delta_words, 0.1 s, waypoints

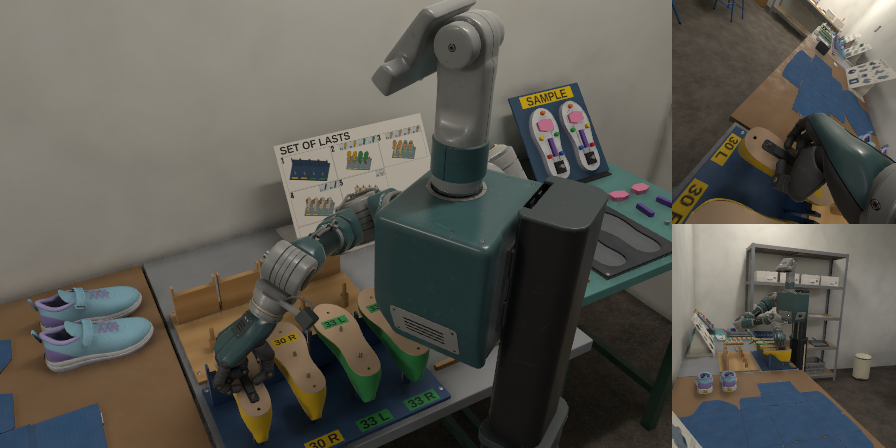R -168 774 716, 3 100 -5, -88 1 -47, 9, tips 18 30 106, 18 64 108, 6 44 67, -10 42 59, -22 41 53. Base. Camera 880, -1 53 85, 100 3 0

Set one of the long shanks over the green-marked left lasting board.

R up 3 open 1t500500500i500500500m500500506r500499505l501499503 B500500500
